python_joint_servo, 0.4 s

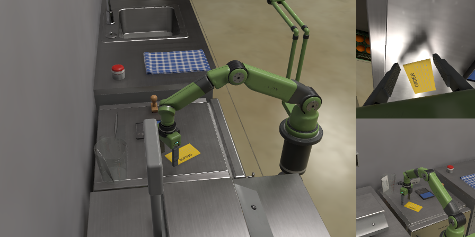R joints -3 58 64 -19 68 136, 538 28 24, 0 0 -100, 48 -88 0, 82. Camera 630 1188 1083, -9 -80 -60, -99 12 -1
arm.servo_j([-0.053, 1.018, 1.114, -0.328, 1.186, 2.367])
arm.gripper.move(0.082)

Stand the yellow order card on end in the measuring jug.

arm.servo_j([-0.052, 1.044, 1.125, -0.314, 1.141, 2.372])
